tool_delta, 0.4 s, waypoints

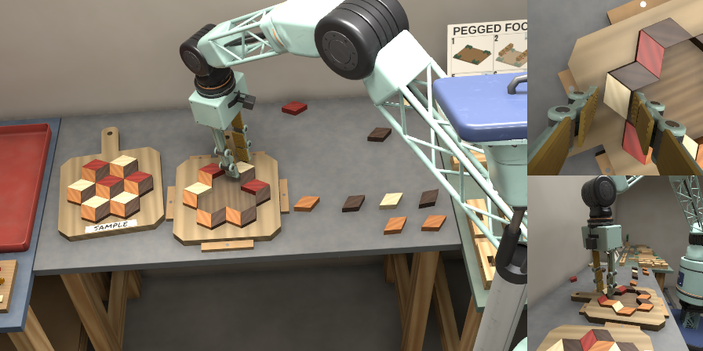R -156 1435 1284, 11 99 -5, -47 0 -88, 46. Base. Camera 2285, -5 76 65, 100 6 0

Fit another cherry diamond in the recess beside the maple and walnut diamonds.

R522502481500498497500 B500500500
